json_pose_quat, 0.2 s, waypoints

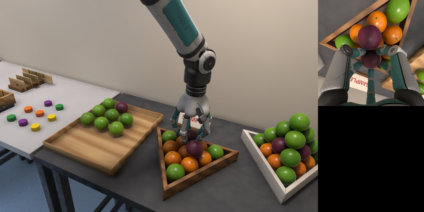R 690 -55 946, 0 0 -100, -3 100 0, 51, tips 0 -34 147, 33 -11 147, 20 27 146, -20 27 146, -32 -11 146. Base. Camera 194 -467 1404, 57 66 -49, 77 -64 4
{"arm": {"position": [0.690, -0.055, 0.946], "rotation": [0.000, -0.013, 1.000, 0.000], "gripper": 0.051, "thumb": [0.000, -0.034, 0.147], "index": [0.033, -0.011, 0.147], "middle": [0.020, 0.027, 0.146], "ring": [-0.020, 0.027, 0.146], "little": [-0.032, -0.011, 0.146]}, "base": [0.000, 0.000, 0.000]}

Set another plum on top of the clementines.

{"arm": {"position": [0.690, -0.052, 0.961], "rotation": [0.000, -0.015, 1.000, 0.000], "gripper": 0.054, "thumb": [0.000, -0.035, 0.147], "index": [0.034, -0.011, 0.147], "middle": [0.020, 0.027, 0.147], "ring": [-0.021, 0.028, 0.146], "little": [-0.034, -0.011, 0.147]}}
